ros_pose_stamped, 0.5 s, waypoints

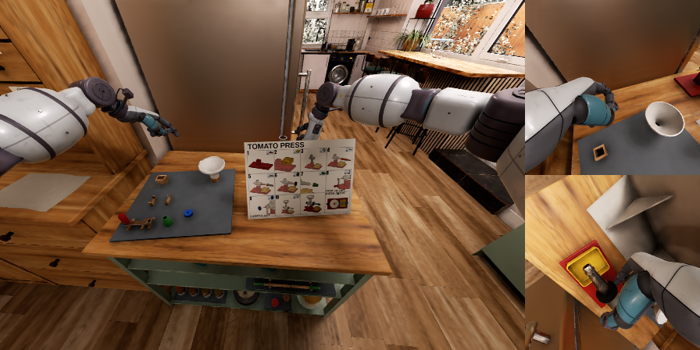R 922 -304 167, 72 32 -62, -69 19 -70, 46, tips 21 13 153, 20 105 155, 8 54 93. L 916 282 220, -20 -33 -92, -97 18 15, 0, tips 45 -95 117, 41 -136 150, 7 -50 80. Base. Head -10 41. Camera 214 -14 594, 75 -13 -65, -17 -99 0
right_pose: {position: {x: 0.9221, y: -0.3038, z: 0.1669}, orientation: {x: -0.619, y: 0.653, z: -0.146, w: 0.412}}
right_gripper: {position: 0.0459}
right_thumb: {thumb_x: 0.0212, thumb_y: 0.0134, thumb_z: 0.1532}
right_index: {index_x: 0.0204, index_y: 0.1051, index_z: 0.1547}
right_middle: {middle_x: 0.0084, middle_y: 0.0543, middle_z: 0.0927}
left_pose: {position: {x: 0.9160, y: 0.2821, z: 0.2200}, orientation: {x: 0.638, y: -0.744, z: 0.062, w: 0.190}}
left_gripper: {position: 0.0000}
left_thumb: {thumb_x: 0.0446, thumb_y: -0.0954, thumb_z: 0.1166}
left_index: {index_x: 0.0406, index_y: -0.1359, index_z: 0.1498}
left_middle: {middle_x: 0.0072, middle_y: -0.0496, middle_z: 0.0805}
base: {forward: 0.0000, left: 0.0000, turn_left: 0.000}
head: {pan: -0.167, tilt: 0.714}

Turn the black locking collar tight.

right_pose: {position: {x: 0.9159, y: -0.3013, z: 0.1581}, orientation: {x: -0.618, y: 0.652, z: -0.148, w: 0.414}}
right_gripper: {position: 0.0409}
right_thumb: {thumb_x: 0.0211, thumb_y: 0.0139, thumb_z: 0.1532}
right_index: {index_x: 0.0229, index_y: 0.0941, index_z: 0.1547}
left_pose: {position: {x: 0.9167, y: 0.2821, z: 0.2194}, orientation: {x: 0.638, y: -0.744, z: 0.062, w: 0.190}}
left_thumb: {thumb_x: 0.0444, thumb_y: -0.0957, thumb_z: 0.1171}
left_index: {index_x: 0.0404, index_y: -0.1352, index_z: 0.1496}
left_middle: {middle_x: 0.0073, middle_y: -0.0496, middle_z: 0.0804}
